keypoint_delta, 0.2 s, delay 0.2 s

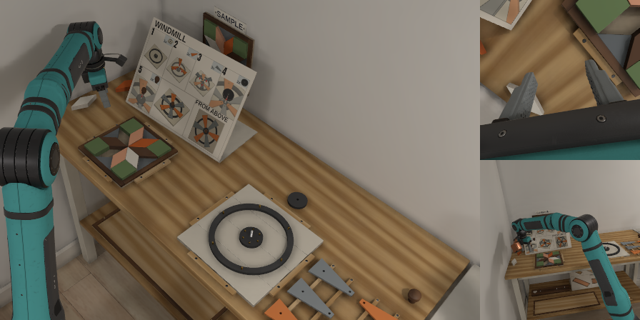R -355 1082 1316, 13 99 4, 28 0 -96, 62. Camera 1176, 5 71 70, 100 -7 0

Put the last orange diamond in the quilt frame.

R505505612456496504541497561
